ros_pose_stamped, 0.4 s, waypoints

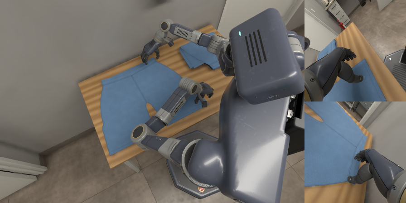R 540 -346 864, 1 2 -100, 60 80 2, 68, tips 15 9 125, 21 91 126, 4 92 125, -12 94 122, -27 95 107. L 153 -196 872, 1 1 -100, 60 80 1, 70, tips 15 -6 125, 21 -91 126, 4 -92 125, -12 -94 122, -27 -95 107. Base. Camera 147 324 1794, 25 -38 -89, -90 -43 -7
right_pose: {position: {x: 0.5396, y: -0.3459, z: 0.8637}, orientation: {x: -0.318, y: -0.948, z: -0.012, w: 0.000}}
right_gripper: {position: 0.0678}
right_thumb: {thumb_x: 0.0151, thumb_y: 0.0085, thumb_z: 0.1250}
right_index: {index_x: 0.0210, index_y: 0.0906, index_z: 0.1261}
right_middle: {middle_x: 0.0041, middle_y: 0.0920, middle_z: 0.1253}
right_ring: {ring_x: -0.0124, ring_y: 0.0944, ring_z: 0.1216}
right_little: {little_x: -0.0274, little_y: 0.0947, little_z: 0.1071}
left_pose: {position: {x: 0.1533, y: -0.1965, z: 0.8718}, orientation: {x: 0.319, y: 0.948, z: 0.005, w: 0.004}}
left_gripper: {position: 0.0703}
left_thumb: {thumb_x: 0.0151, thumb_y: -0.0064, thumb_z: 0.1249}
left_index: {index_x: 0.0210, index_y: -0.0912, index_z: 0.1259}
left_middle: {middle_x: 0.0041, middle_y: -0.0922, middle_z: 0.1253}
left_ring: {ring_x: -0.0124, ring_y: -0.0943, ring_z: 0.1215}
left_little: {little_x: -0.0274, little_y: -0.0947, little_z: 0.1071}
base: {forward: 0.0000, left: 0.0000, turn_left: 0.000}

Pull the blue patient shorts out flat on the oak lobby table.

right_pose: {position: {x: 0.5532, y: -0.3607, z: 0.8444}, orientation: {x: -0.321, y: -0.947, z: -0.020, w: -0.004}}
right_gripper: {position: 0.0778}
right_thumb: {thumb_x: 0.0151, thumb_y: 0.0000, thumb_z: 0.1243}
right_index: {index_x: 0.0210, index_y: 0.0930, index_z: 0.1252}
right_middle: {middle_x: 0.0041, middle_y: 0.0937, middle_z: 0.1253}
right_ring: {ring_x: -0.0125, ring_y: 0.0947, ring_z: 0.1216}
right_little: {little_x: -0.0272, little_y: 0.0948, little_z: 0.1073}
left_pose: {position: {x: 0.1512, y: -0.1983, z: 0.8490}, orientation: {x: 0.319, y: 0.948, z: 0.005, w: 0.004}}
left_gripper: {position: 0.0779}
left_thumb: {thumb_x: 0.0152, thumb_y: 0.0001, thumb_z: 0.1242}
left_index: {index_x: 0.0210, index_y: -0.0928, index_z: 0.1256}
left_middle: {middle_x: 0.0041, middle_y: -0.0925, middle_z: 0.1253}
left_ring: {ring_x: -0.0125, ring_y: -0.0949, ring_z: 0.1215}
left_little: {little_x: -0.0272, little_y: -0.0948, little_z: 0.1073}
base: {forward: 0.0000, left: 0.0001, turn_left: 0.000}
